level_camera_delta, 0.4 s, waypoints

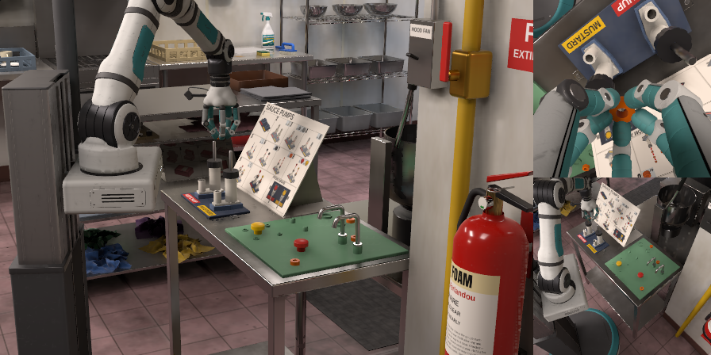R -137 531 2260, 0 100 -1, 89 0 46, 18, tips 0 -17 146, 16 -6 145, 10 14 145, -10 14 146, -16 -5 146. Base. Camera 756, 0 28 96, 100 0 0

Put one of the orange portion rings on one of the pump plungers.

R475513572501503500485t500509495i487504493m494491494r507489493l513504493 B500500500
